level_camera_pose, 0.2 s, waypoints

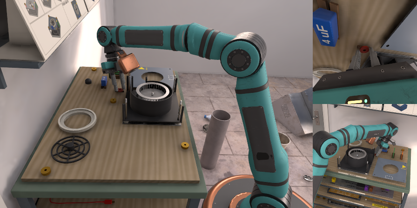R -129 523 885, 22 91 -34, 85 0 53, 25. Camera 560, 4 56 83, 100 -7 0
R468631471522591466585500553025

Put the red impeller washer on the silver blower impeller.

R468627472519592465585502552022
